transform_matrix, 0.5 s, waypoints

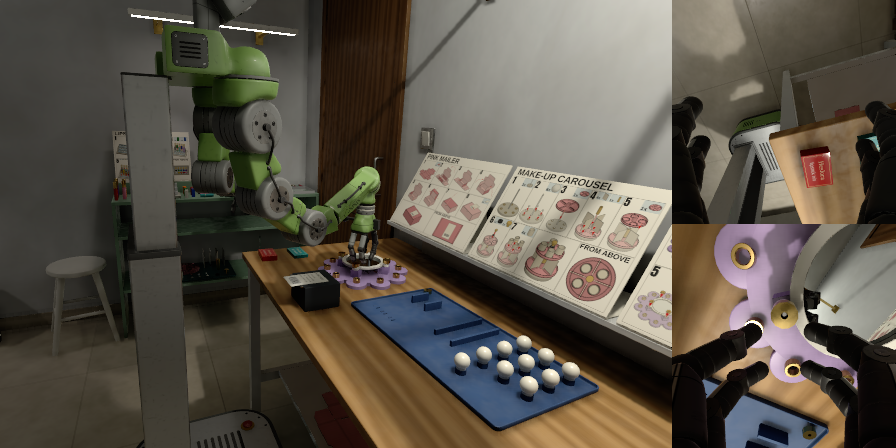R 511 27 91, 0 0 -100, 84 54 0, 33, tips 19 -25 147, 18 24 147, -18 22 146, -18 -22 146. L 270 564 151, 0 0 -100, 95 -31 0, 126, tips 18 74 147, 18 -74 147, -18 -74 147, -18 74 147. Base. Camera -130 -1120 539, 41 88 -25, 91 -42 4
right matrix: -0.538 0.843 -0.002 0.511 0.843 0.538 0.000 0.027 0.001 -0.002 -1.000 0.091; gripper: 0.033; thumb: 0.019 -0.025 0.147; index: 0.018 0.024 0.147; middle: -0.018 0.022 0.146; ring: -0.018 -0.022 0.146
left matrix: 0.311 0.950 -0.002 0.270 0.950 -0.311 0.002 0.564 0.001 -0.003 -1.000 0.151; gripper: 0.126; thumb: 0.018 0.074 0.147; index: 0.018 -0.074 0.147; middle: -0.018 -0.074 0.147; ring: -0.018 0.074 0.147
base: 0.000 0.000 0.000

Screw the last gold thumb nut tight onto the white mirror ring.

right matrix: -0.999 0.040 0.000 0.566 0.040 0.999 0.003 -0.030 0.000 0.003 -1.000 0.106; gripper: 0.032; thumb: 0.019 -0.024 0.147; index: 0.018 0.024 0.146; middle: -0.018 0.024 0.146; ring: -0.018 -0.024 0.146
left matrix: 0.311 0.950 -0.002 0.269 0.950 -0.311 0.004 0.564 0.003 -0.003 -1.000 0.151
base: 0.000 0.000 0.001
